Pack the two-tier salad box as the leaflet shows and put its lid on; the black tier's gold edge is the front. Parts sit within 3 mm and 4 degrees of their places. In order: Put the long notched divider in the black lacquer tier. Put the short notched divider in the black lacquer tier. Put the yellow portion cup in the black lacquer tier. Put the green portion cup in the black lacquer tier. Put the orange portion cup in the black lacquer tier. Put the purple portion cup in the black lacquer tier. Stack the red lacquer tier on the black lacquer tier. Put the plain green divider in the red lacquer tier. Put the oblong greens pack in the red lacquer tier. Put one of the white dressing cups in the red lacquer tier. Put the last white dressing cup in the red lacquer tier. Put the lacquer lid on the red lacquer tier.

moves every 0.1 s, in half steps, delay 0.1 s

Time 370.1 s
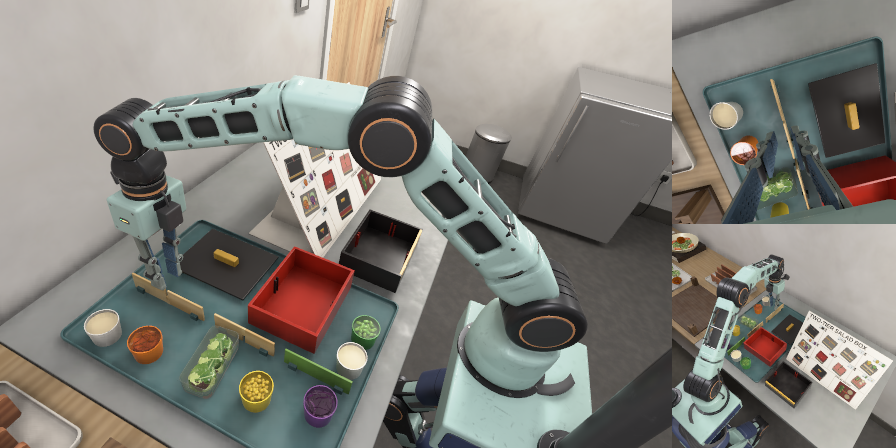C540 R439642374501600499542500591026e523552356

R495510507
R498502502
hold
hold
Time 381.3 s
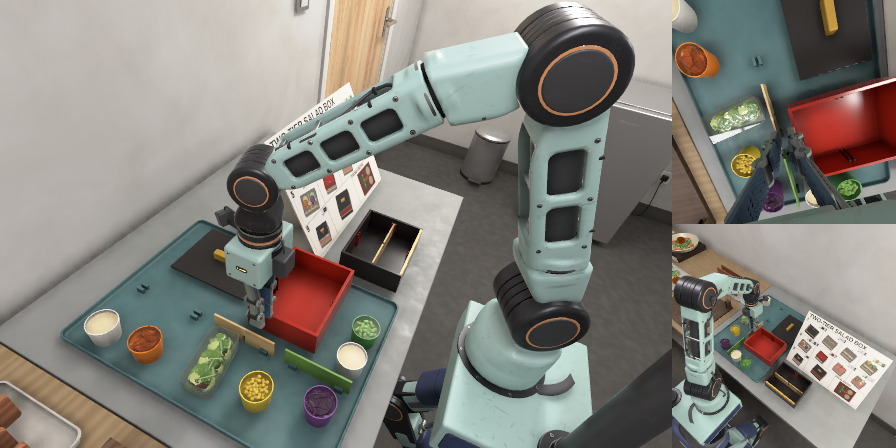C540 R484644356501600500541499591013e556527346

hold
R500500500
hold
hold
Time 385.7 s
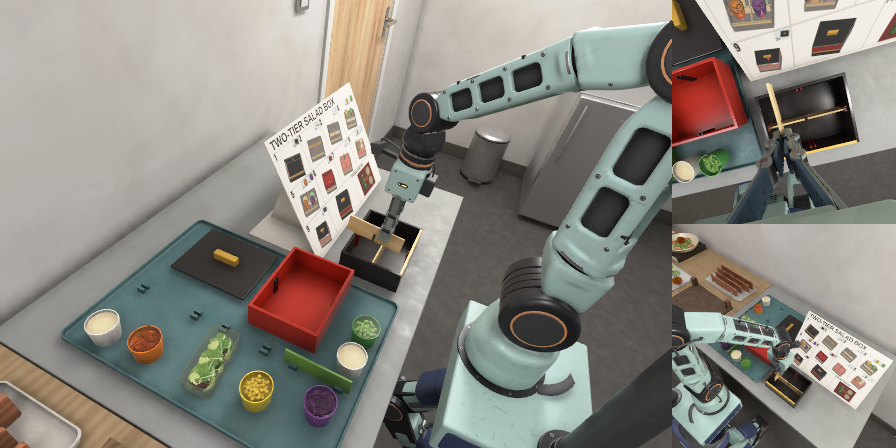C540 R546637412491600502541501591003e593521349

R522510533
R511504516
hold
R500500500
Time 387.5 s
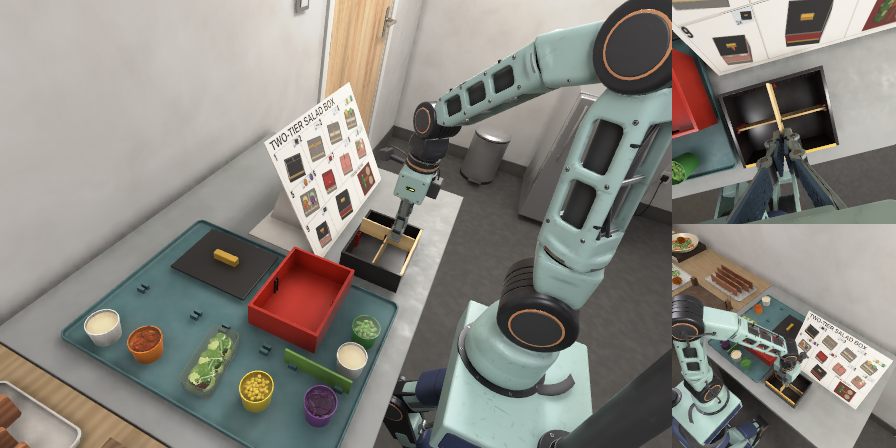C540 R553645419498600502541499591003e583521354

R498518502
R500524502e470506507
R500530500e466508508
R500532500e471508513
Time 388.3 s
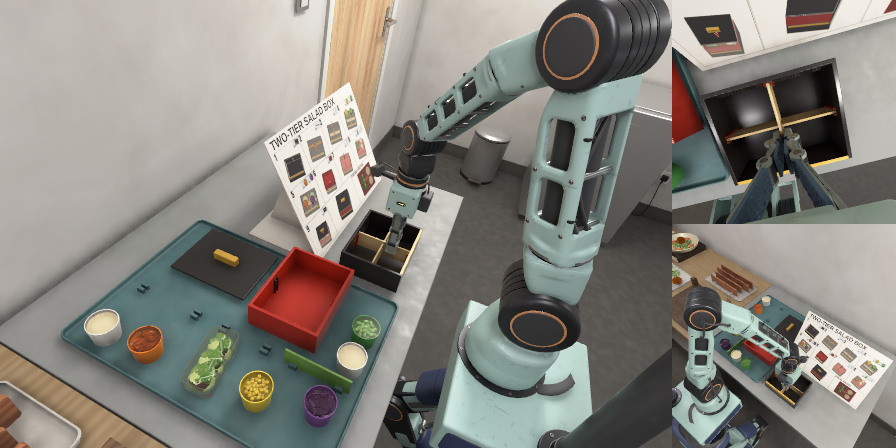C540 R552655419501600501541499591003e571524359

hold
hold
R500502500500500500510
hold
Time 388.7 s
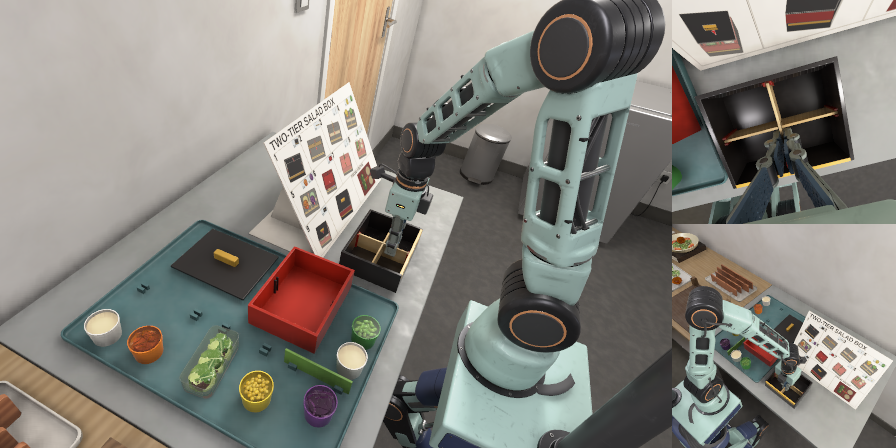C540 R552656419501600501541499591003e570524360

hold
hold
hold
hold
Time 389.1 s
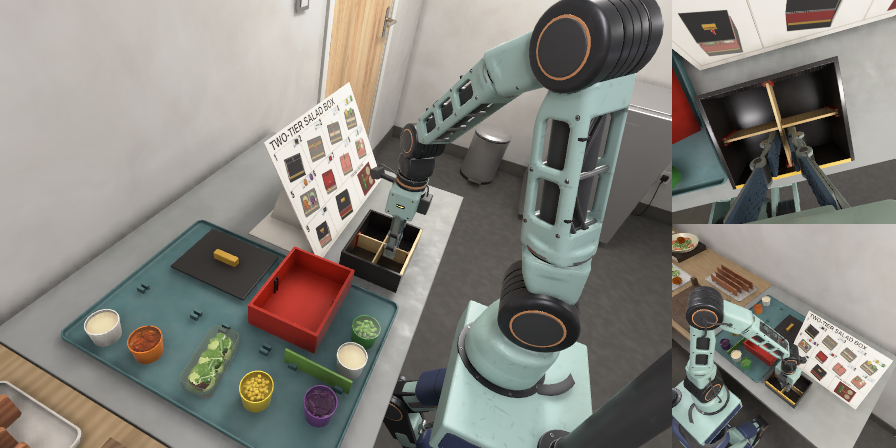C540 R552656419501600501541499591016e570524360

R500486500
R500470500
R498456500
R496452497
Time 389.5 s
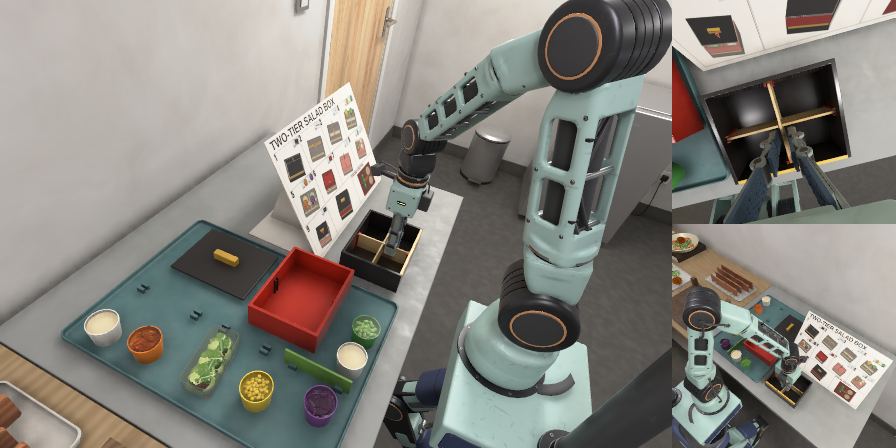C540 R552653419501600501541499591016e573523358

R489458484
R476468465498500500540
R456474439498500500540
R442480418496500499540
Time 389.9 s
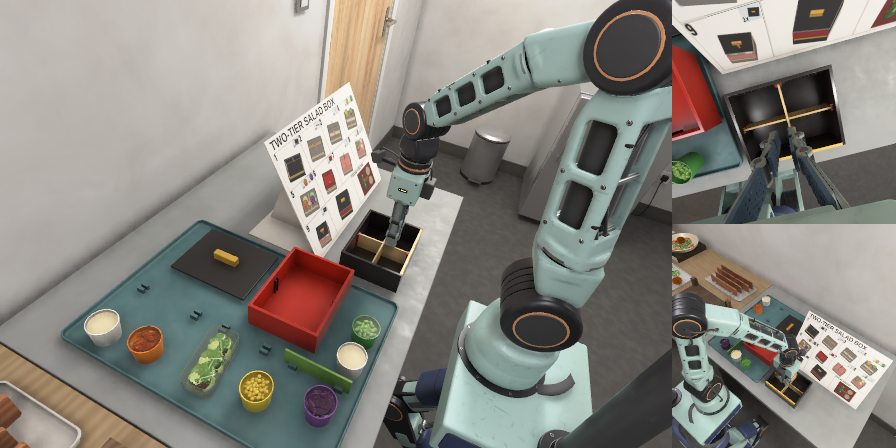C540 R550644416500600501541499591018e583521353

R434486404496500501540
R429490399495500503530
R430494397493500503500
R428498397
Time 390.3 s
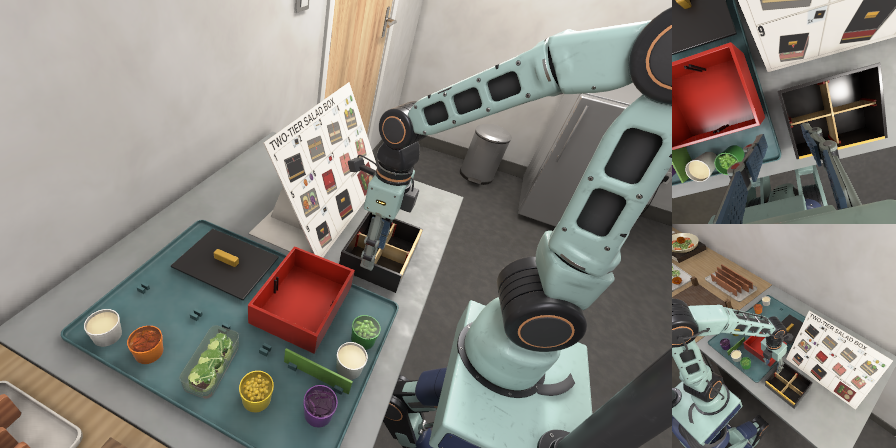C540 R535640396500600500541500591068e590520349

R427500399493500503500
R428500397
R428502397493500503500
R428506397493500503500
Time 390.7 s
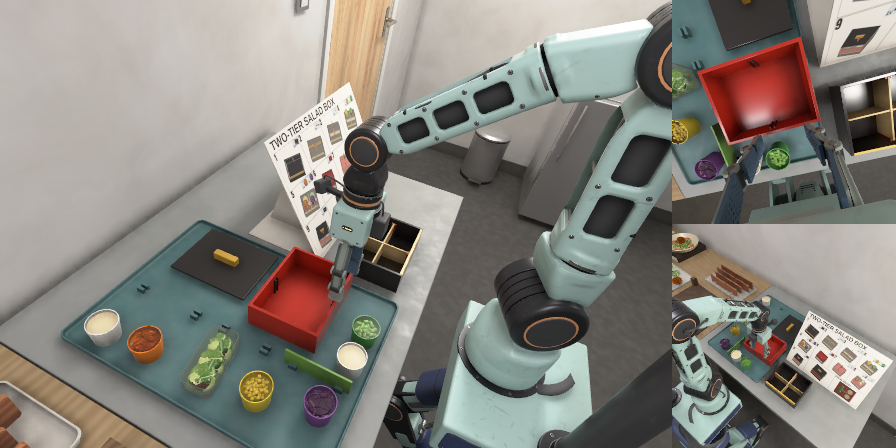C540 R519640374499600497541503591070e587520348

R427508399493500503500
R426508397493500505500
R427510399
R431512402495500503500
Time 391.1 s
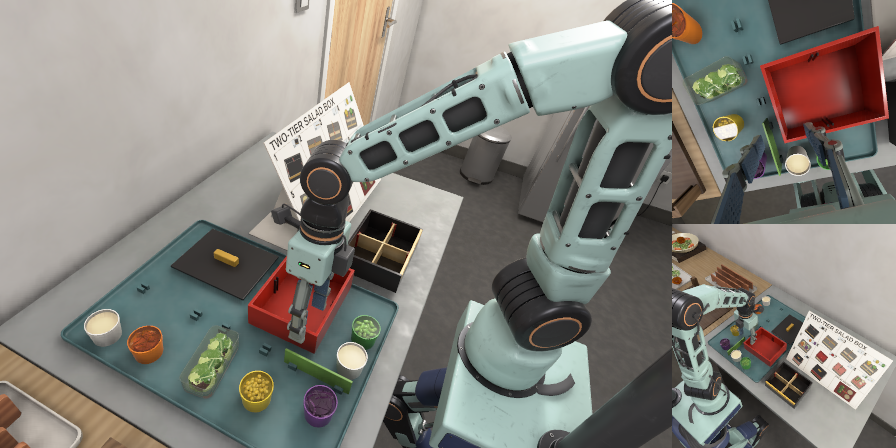C540 R503641352497600494541507591070e576521345

R438514415
R450512432
R466510453
R479508470
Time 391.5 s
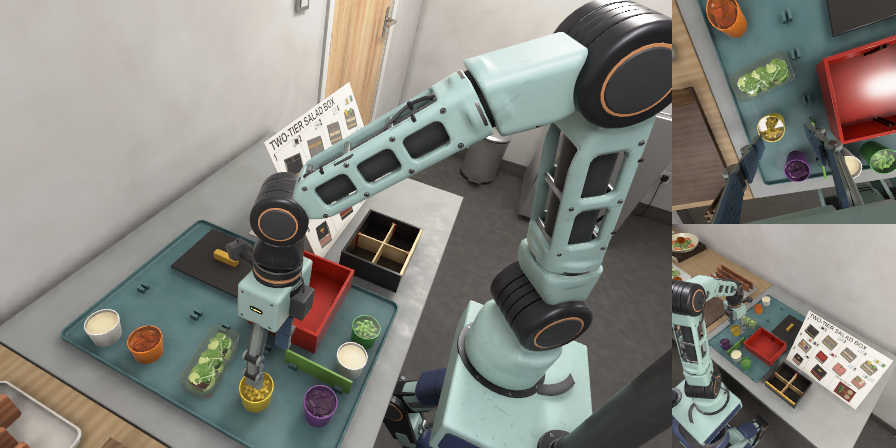C540 R490643334497600492541508591070e565524341

R490504488498500502500
hold
hold
hold
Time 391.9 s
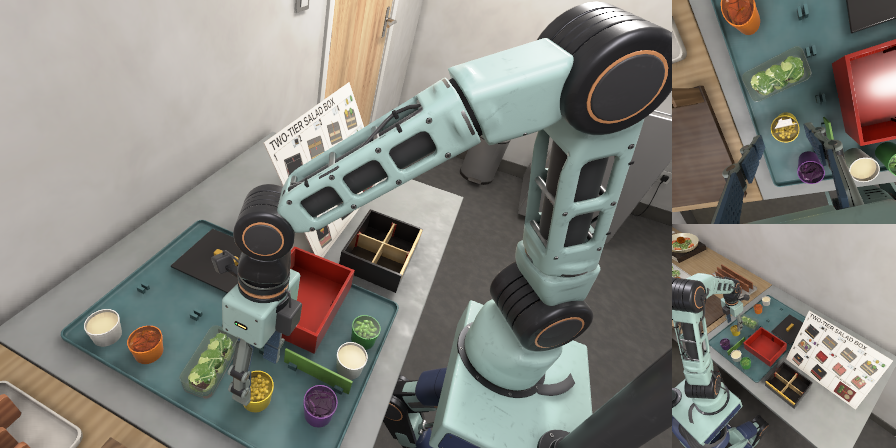C540 R487644330496600491541509591070e562525340

hold
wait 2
R498508500
R498518500
R498528500
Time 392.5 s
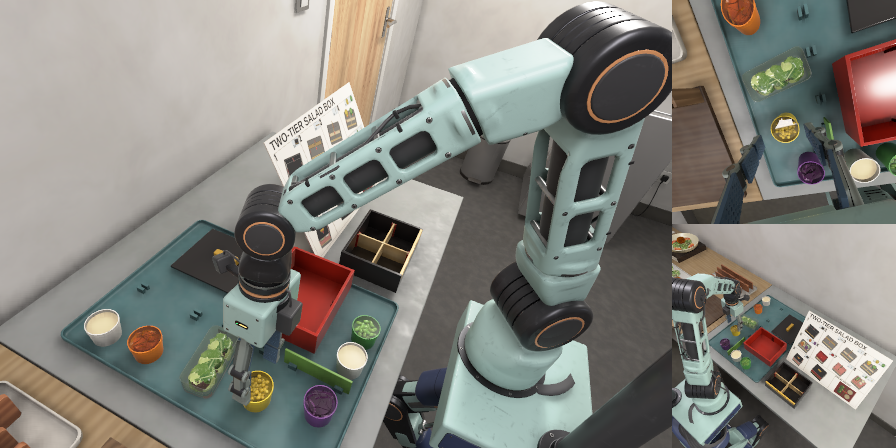C540 R487645330496600491541510591070e562525340

R500532502e481508490
R500528502
R500518498
R500508500
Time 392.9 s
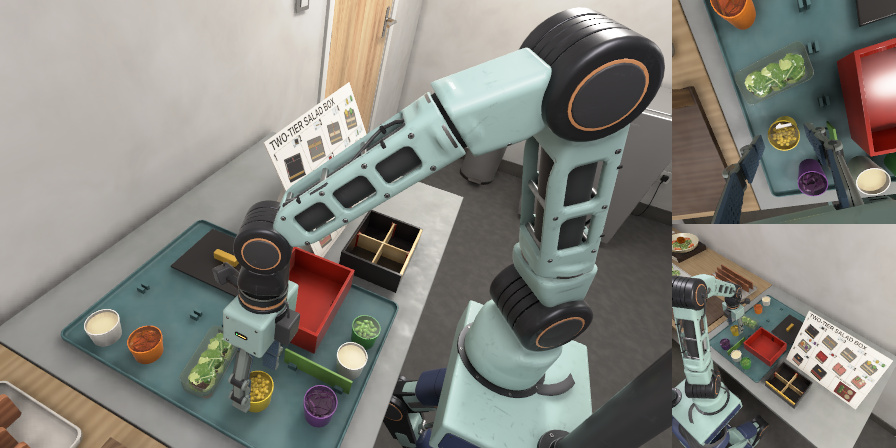C540 R487651330496600491541510591070e558527339

hold
hold
R500500500500500500476
hold
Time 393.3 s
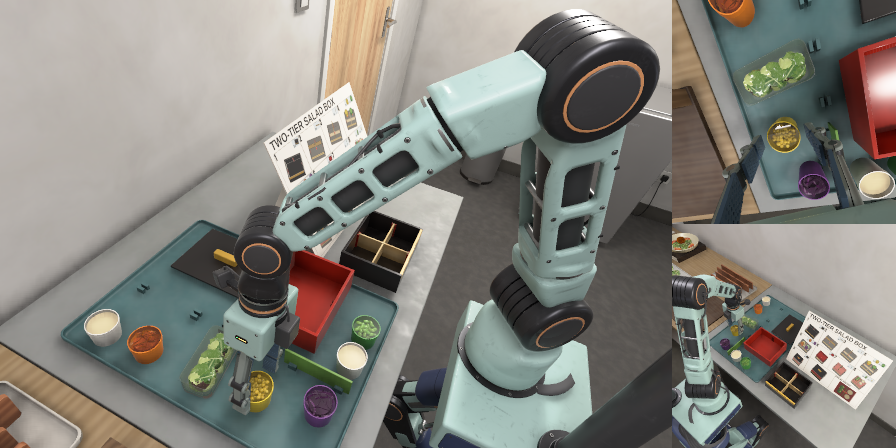C540 R487652330496600491541510591070e557527338

hold
hold
hold
hold
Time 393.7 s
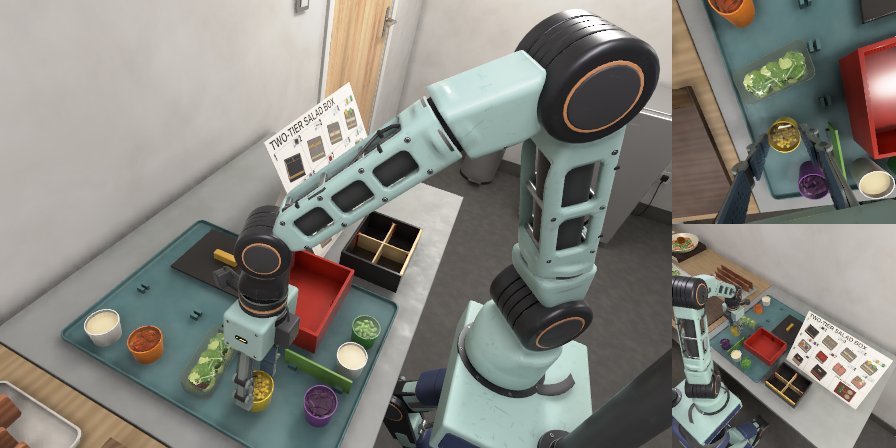C540 R487652330496600491541510591053e557527338

hold
R500500500500500500490
hold
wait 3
R500486500
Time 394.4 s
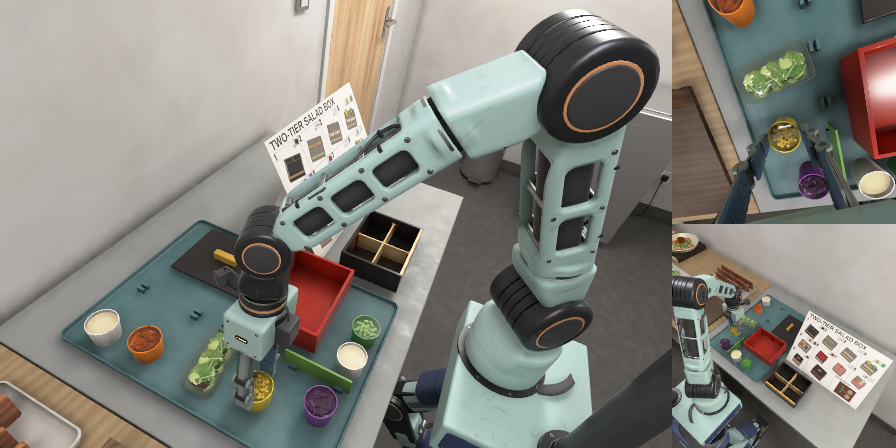C540 R487652330496600491541510591053e557527338

R502470502
R504456509
R509450518
R516450534
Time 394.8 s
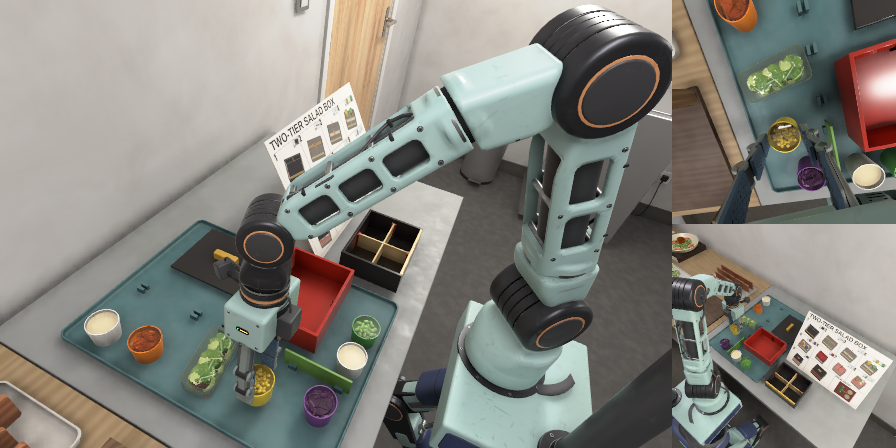C540 R487647331496600491541510591053e561525339

R526456548
R539460566498500500500
R545466584498500500500
R551472597
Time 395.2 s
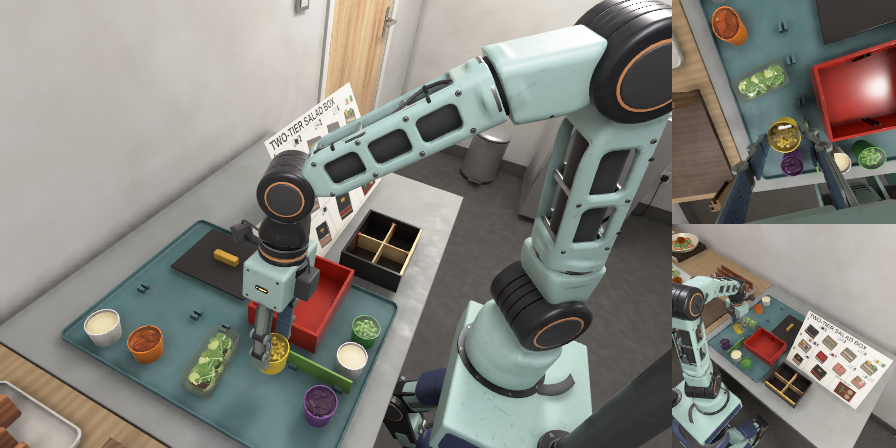C540 R493637341496599491541510591053e572522343

R556478602500500500500
R560484607
R559490609500500500500
R557496608
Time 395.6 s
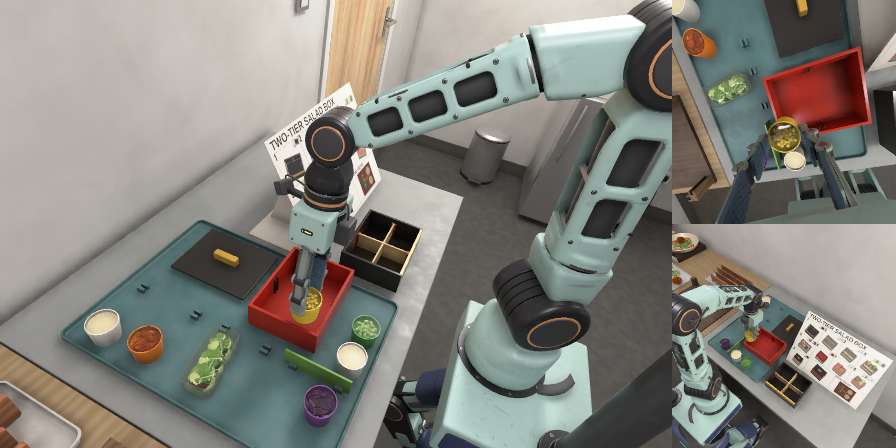C540 R506632363494599489541512591053e583521347

R557498608500500498500
R559502609
R559506611500500500500
R557510608
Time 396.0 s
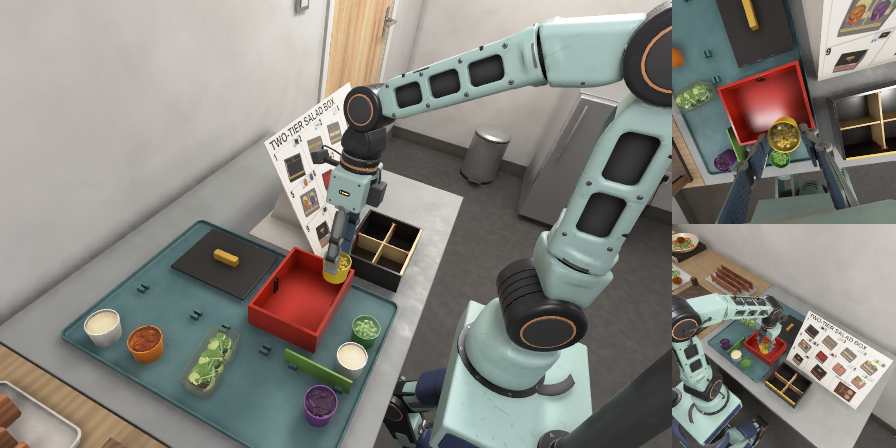C540 R519631387495599488541513590053e586521349

R556514606
R548516590
R539518574
R527516552
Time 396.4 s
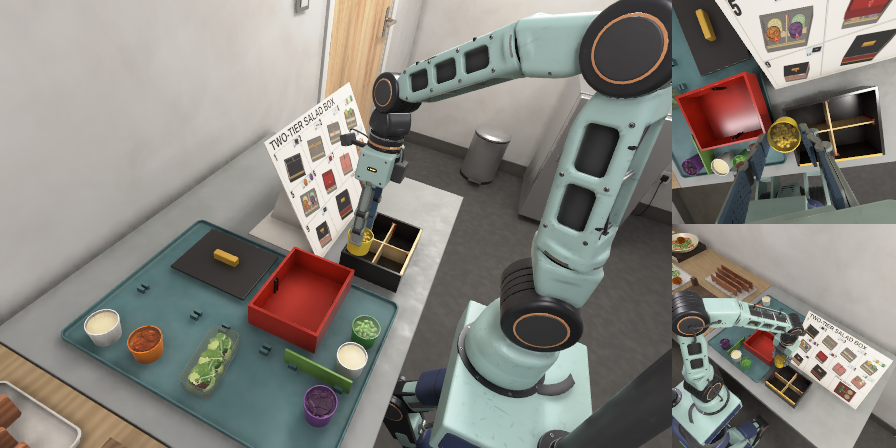C540 R532634408494599487541514590053e579522354

R515510529
R506504513
hold
hold
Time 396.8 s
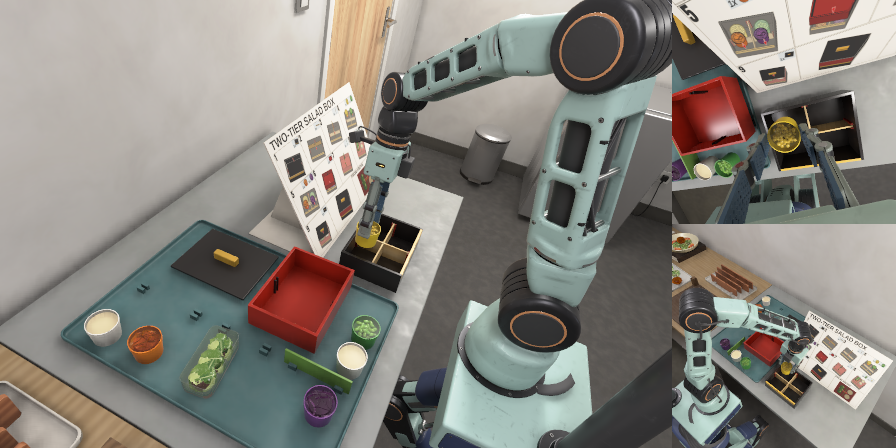C540 R536636416494599488541513590053e574523357

hold
hold
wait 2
R500510500
R500524500500500498500
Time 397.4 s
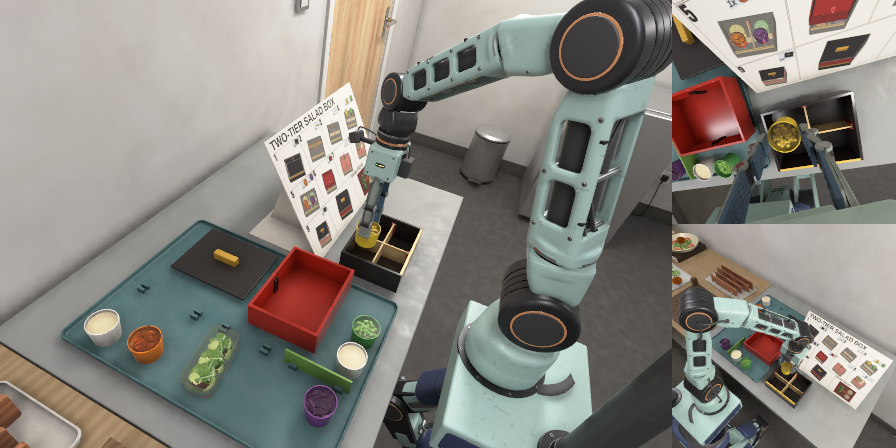C540 R536636416495599488541513590053e574523357

R500536500e473506505
R500544500
R500548500
R502546500
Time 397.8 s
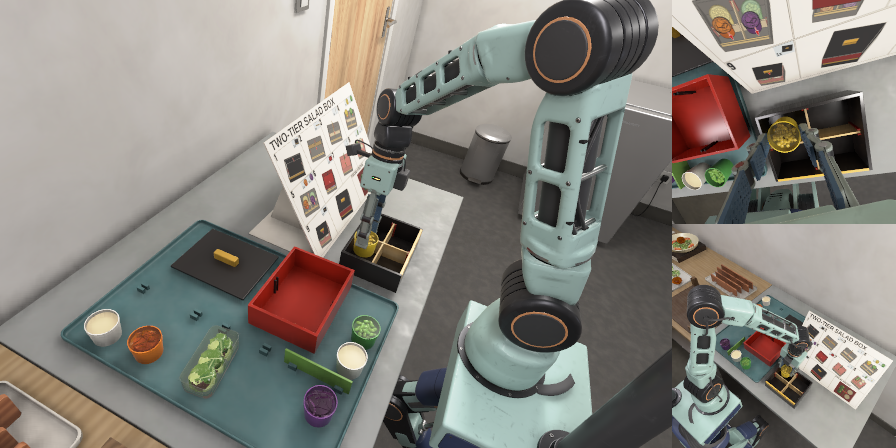C540 R536645416496599488541513590053e569524359

R500534500
R500522500502500500500
R500512500
hold
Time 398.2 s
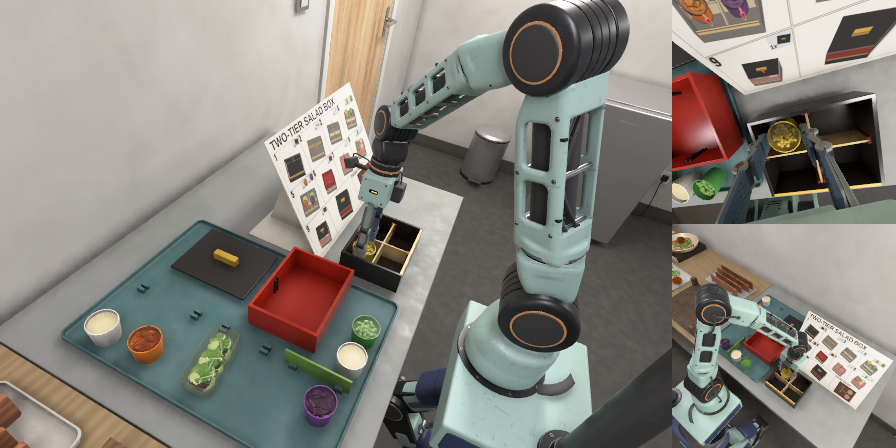C540 R536652416495599488541512591053e564526362

hold
hold
R500498500500500500510
hold
R500500500
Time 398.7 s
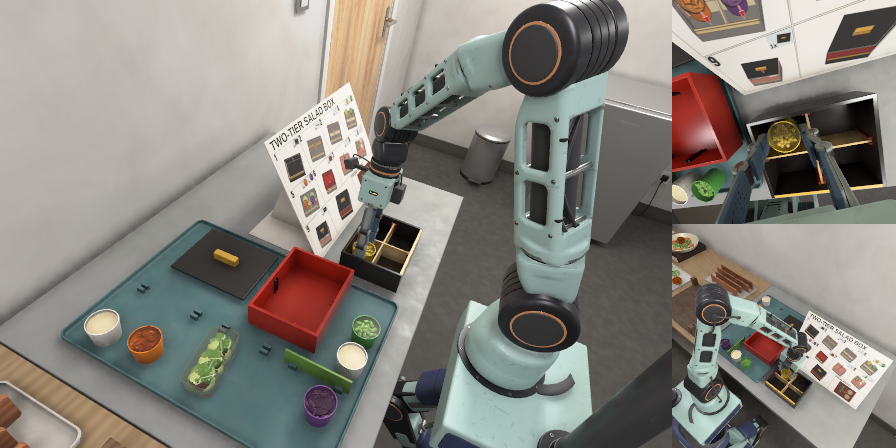C540 R536652416495599489541512591056e564526362

hold
hold
R500500500500500500493
hold
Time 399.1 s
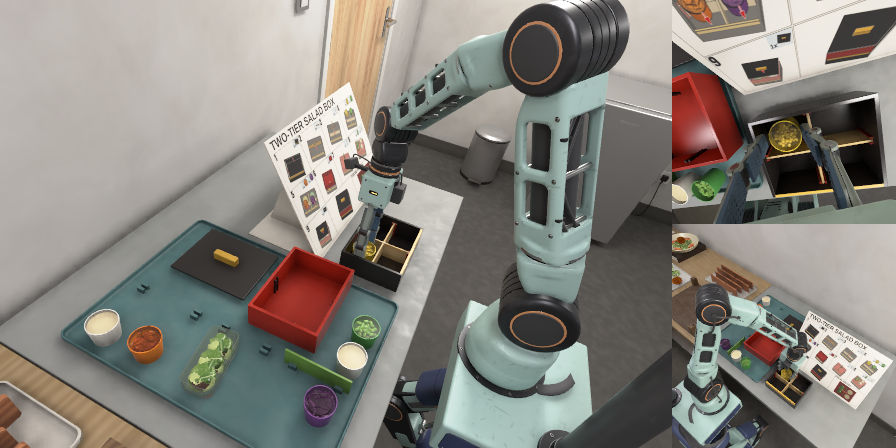C540 R536652416495599489541512591062e564526362

hold
hold
R500486500
R500472498
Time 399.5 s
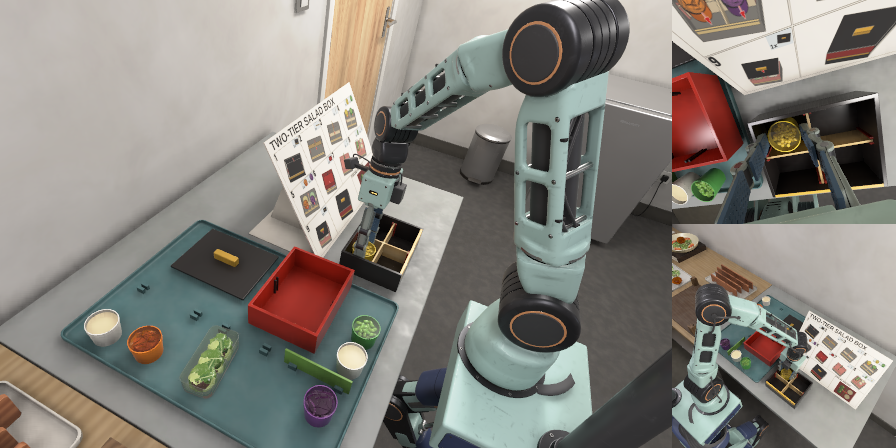C540 R536652416495599489541512591056e564526362

R499460494
R497458483500504500500
R493466452503520496500
R489476419508536491514
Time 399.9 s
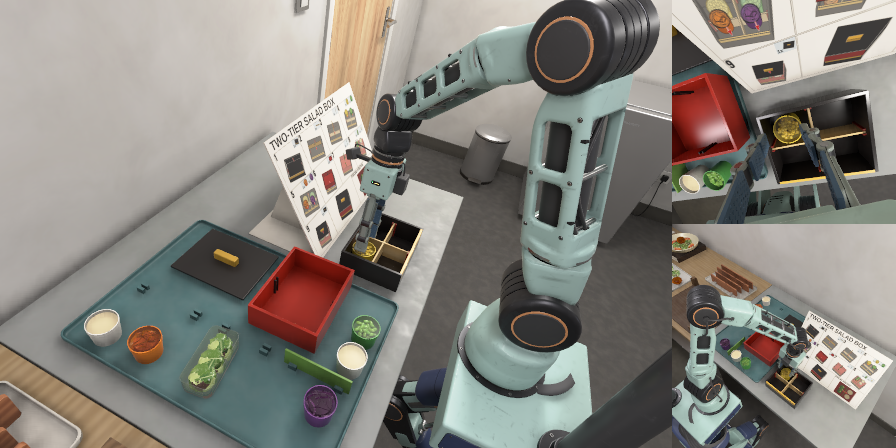C540 R535644414495599489542512590056e570524358

R486484398510548488500
R488490390510554488500
R486498388510558488500
R486502388510560488500
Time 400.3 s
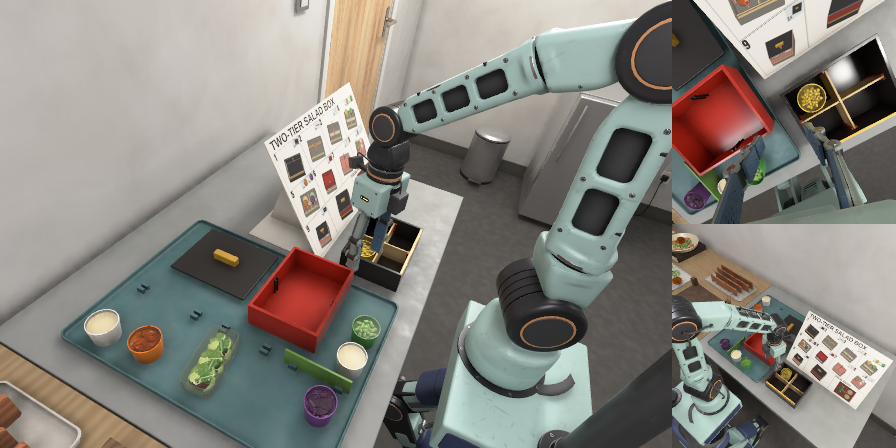C540 R532640394500600498570502572070e588521350

R487504396508552489500
R491506409506540491500
R492508431503524494500
R494506454498512498500
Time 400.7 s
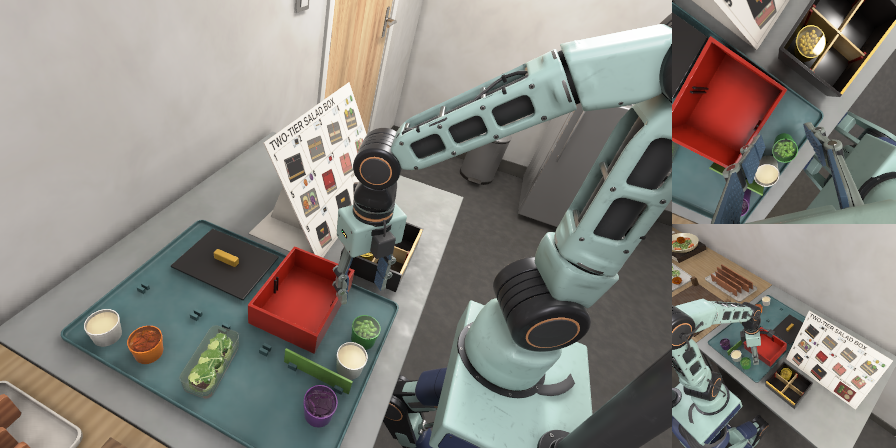C540 R529641372508600504591491541070e592520347

R498504477
R499502494
hold
hold
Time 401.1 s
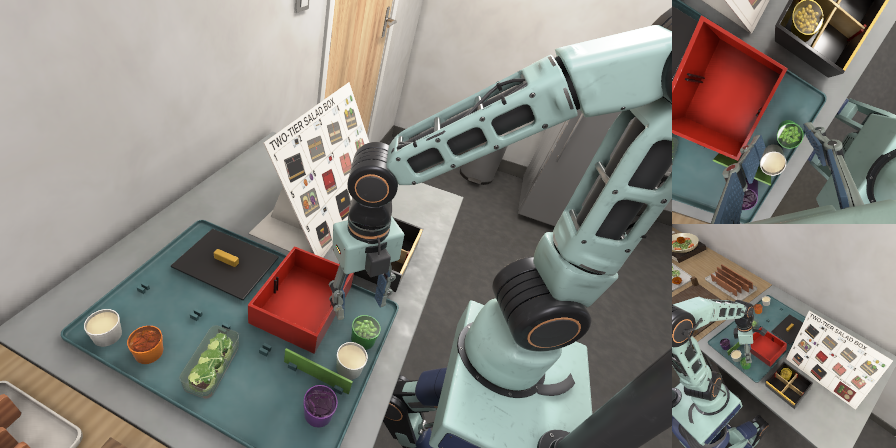C540 R528642365509599504593490536070e591520347

hold
hold
hold
Re502500509
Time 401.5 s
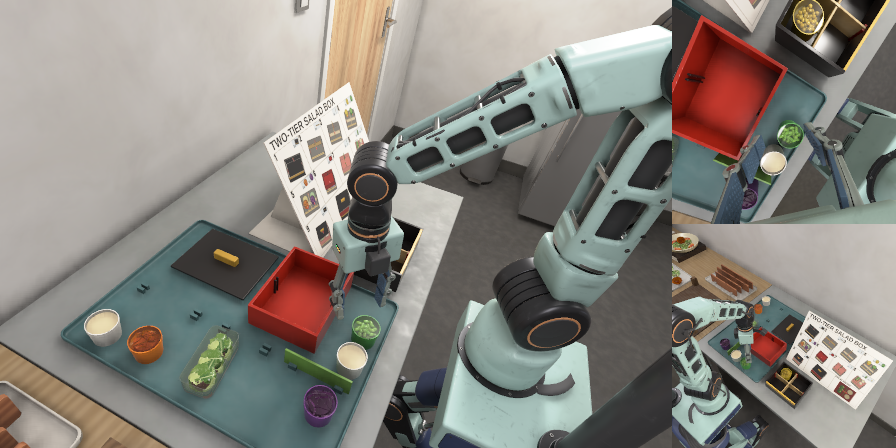C540 R528642365509600503593490536070e591520347

hold
hold
hold
hold
B497500499
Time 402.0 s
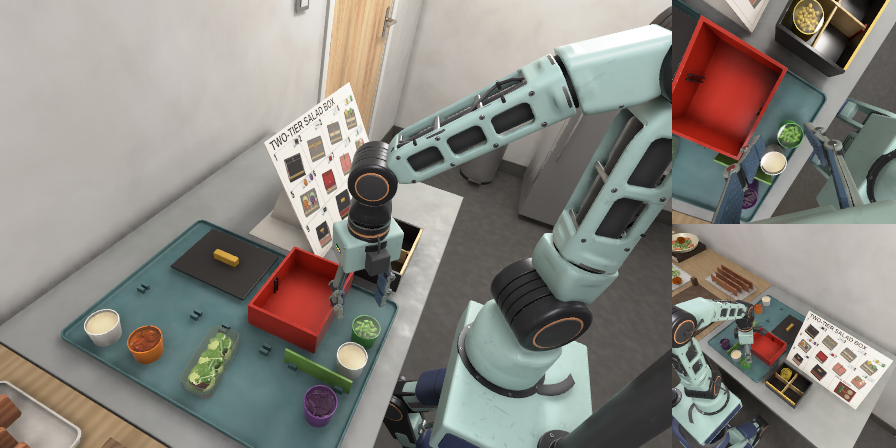C540 R528642365509600503593490536070e591520348

B488502497
B480504495
B480504496
hold
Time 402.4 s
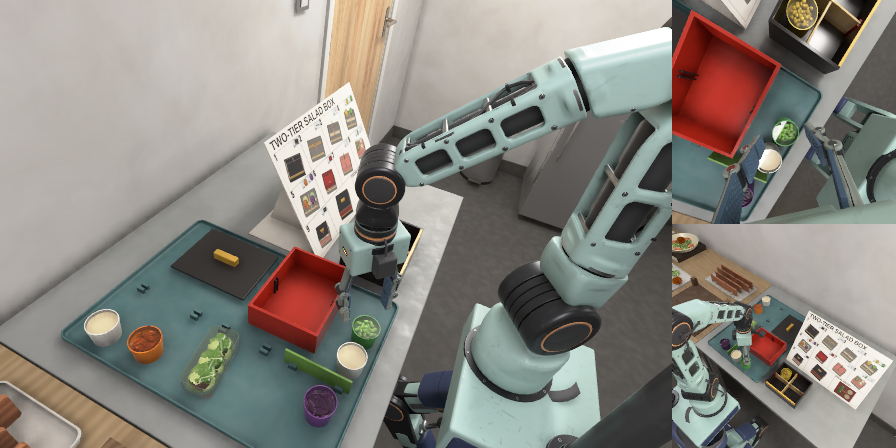C540 R532642363509600503593490536070e595520346

hold
hold
hold
hold
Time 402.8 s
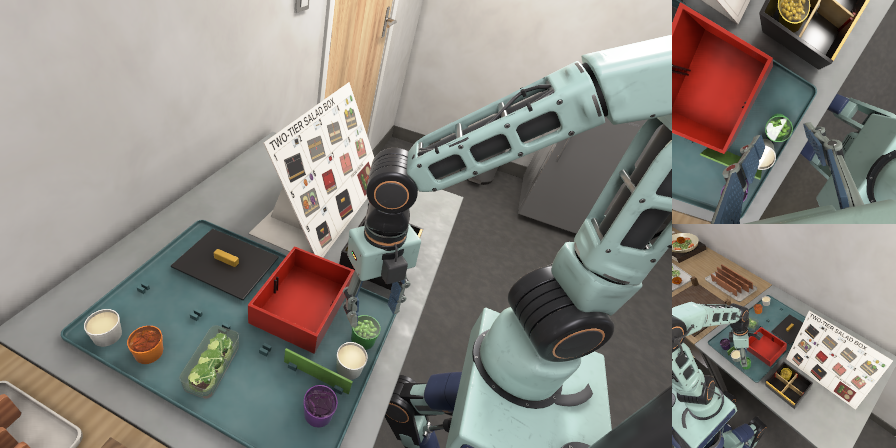C540 R534642362509600503593490535070e597521344

hold
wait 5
R496510499
R494522499
R494536499
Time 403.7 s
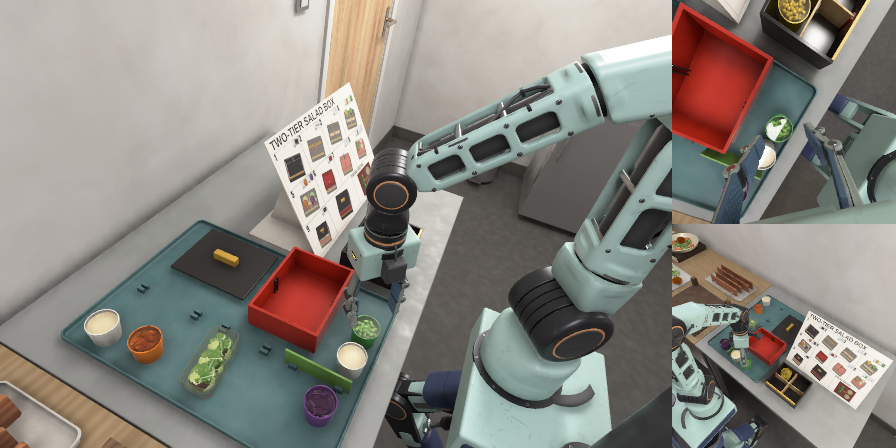C540 R534643362509600503593490535070e596520344

R498544500
R498538500
R500524500502500500500
R500512500
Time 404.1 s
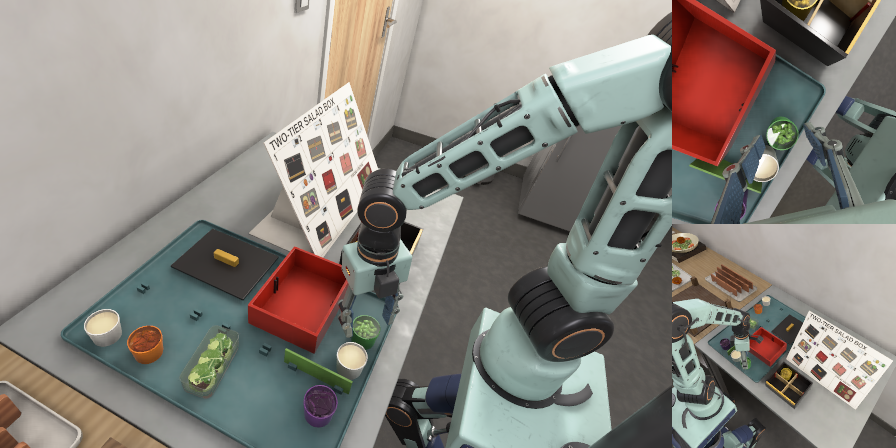C540 R533651362510599503593490535070e588521343

hold
hold
R500498500500500500476
hold
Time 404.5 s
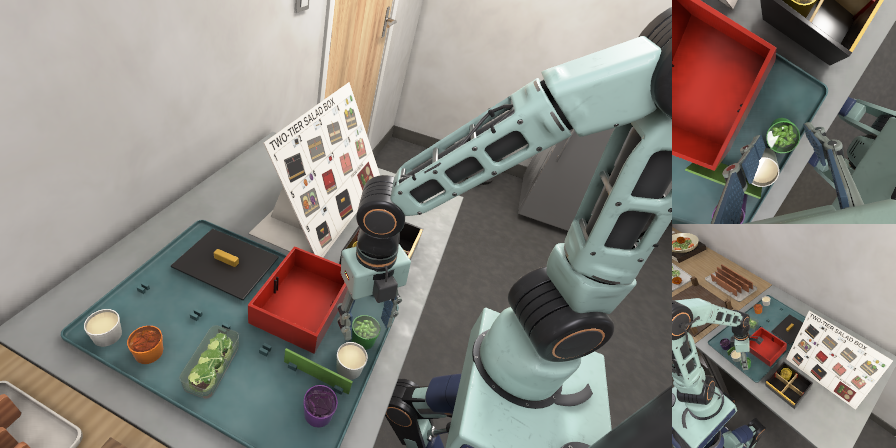C540 R533652362510599504593490535070e586521343

R500500500
hold
hold
hold
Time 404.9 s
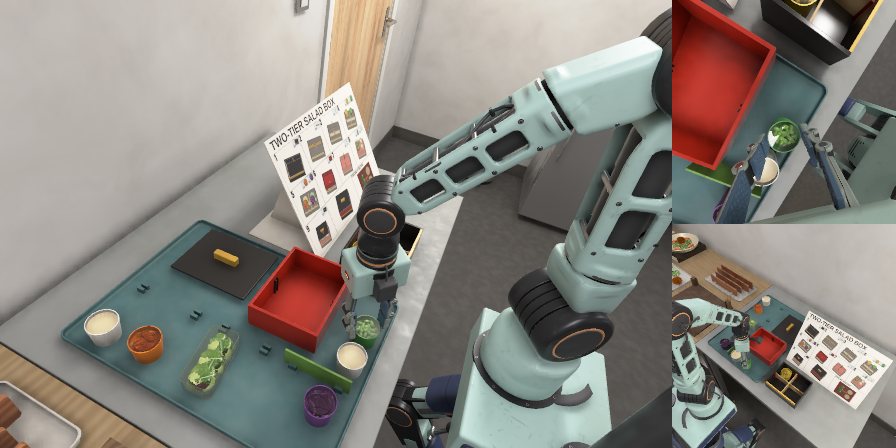C540 R533652362510599504593490535053e586521343

hold
R500500500500500500490
hold
hold
hold
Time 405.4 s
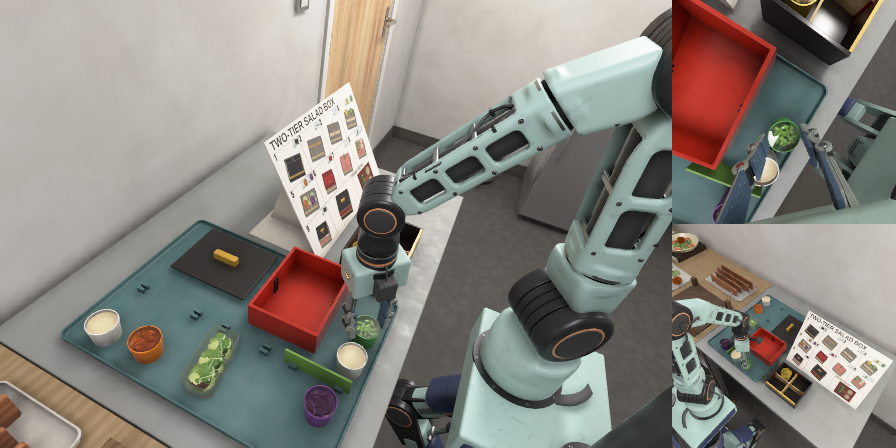C540 R533652362510599504593490535052e587521343

hold
R500484500
R500468502
R501458516500496500500
R506454536500492500500
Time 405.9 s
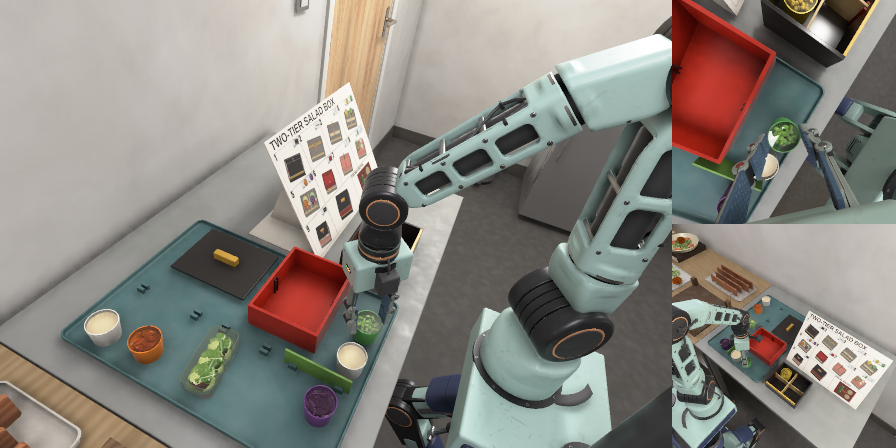C540 R533648363509599504593490536052e590521343

R510454567500480500500
R513460594500466498500
R513470614500458498500
R515478627502454498500
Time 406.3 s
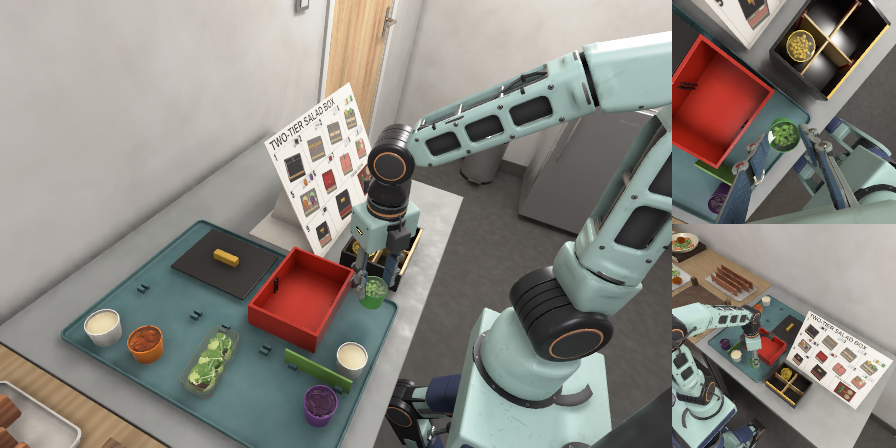C540 R536638379509600505584490553052e597521345

R518486634504454499500
R518492635504452499500
R518496634504452499500
R516498631506456499500
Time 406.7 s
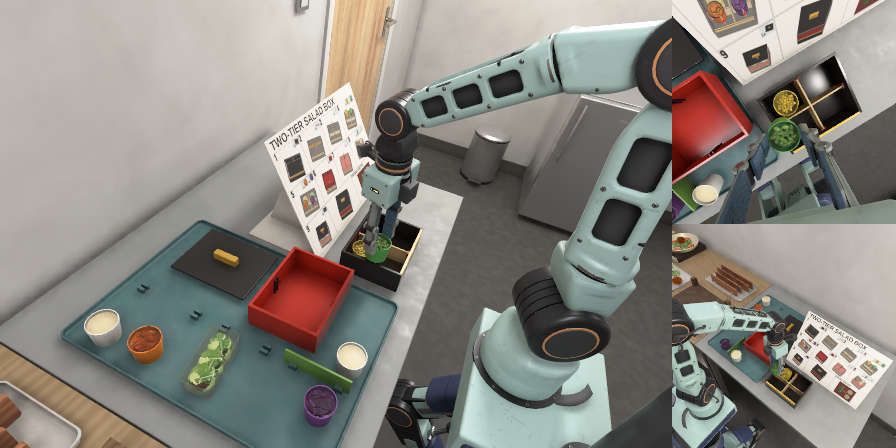C540 R540635407507599508561489579052e589521347

R515502619506466499500
R512506598504478499500
R510506569502488498500
R504504542502496500500
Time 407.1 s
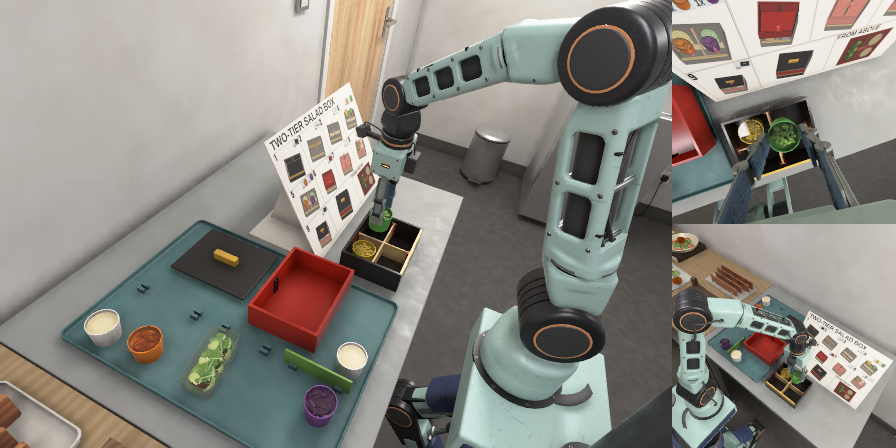C540 R544636431506599511542487590052e575524353

R501502518
hold
hold
hold
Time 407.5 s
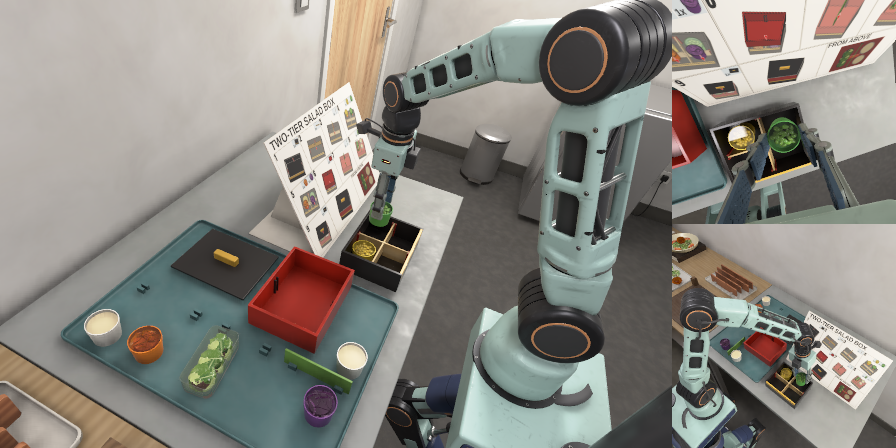C540 R544636435505599512541487590052e572525356

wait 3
R502510500500500498500
R504522503502500498500e480506500
R502536502e475508503
R500544500
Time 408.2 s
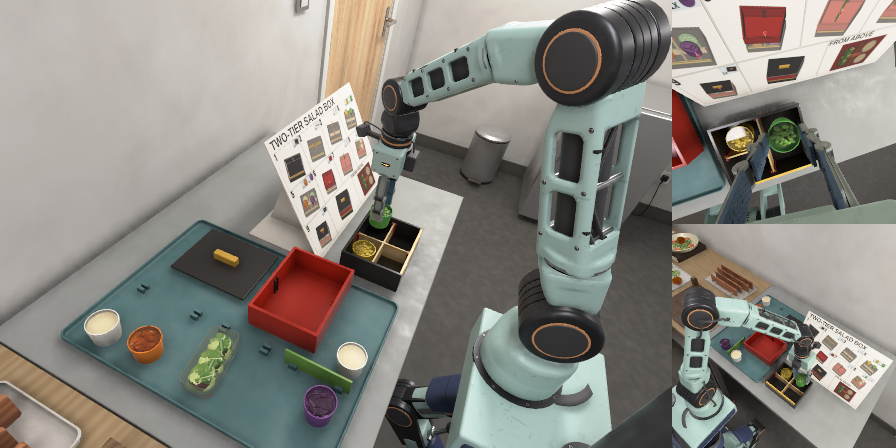C540 R545638435506599513541486590052e570526356

R502548500
R500544500
R500534498
R500524498
